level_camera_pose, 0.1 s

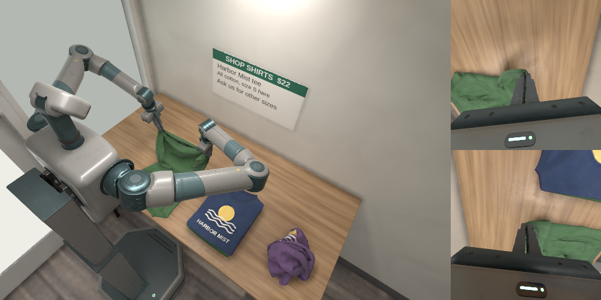R -46 1136 878, 0 99 17, -54 14 -83, 4. L -337 1136 1066, 15 99 7, 54 -14 83, 4. Base. Camera 1319, 3 78 63, 100 -4 0
R488784469500599517446514417004 L416784517515599507554486583004 B500500500

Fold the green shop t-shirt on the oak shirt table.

R488784470500599517446514417000 L416784517515599507554486583005
